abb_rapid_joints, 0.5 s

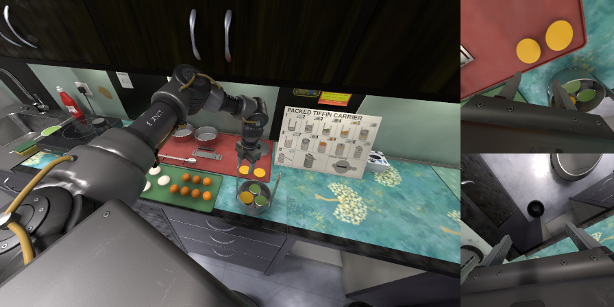R joints -5 132 -6 120 -57 30 128, 355 -523 328, 0 0 -100, 0 100 0, 110. L joints 96 22 -124 76 -65 16 -55, 585 263 86, -8 2 -100, -33 -94 1, 62. Torso joints 804. Base. Head 33 44. Camera 118 46 664, 61 39 -69, 54 -84 0
T_ROB_R: MoveAbsJ [-4.9,131.8,-5.7,119.6,-57.5,29.9,128.2], vmax, fine, tool0;
T_ROB_R: g_MoveTo 110.0;
T_ROB_L: MoveAbsJ [96.3,21.9,-123.7,75.6,-64.8,16.3,-54.9], vmax, fine, tool0;
T_ROB_L: g_MoveTo 61.7;
Set_torso [804.2];
Set_base [0.0,0.0,0.0];
Set_head [32.7,44.0];

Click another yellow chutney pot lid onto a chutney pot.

T_ROB_L: MoveAbsJ [92.8,22.6,-123.2,67.7,-60.8,14.4,-53.0], vmax, fine, tool0;
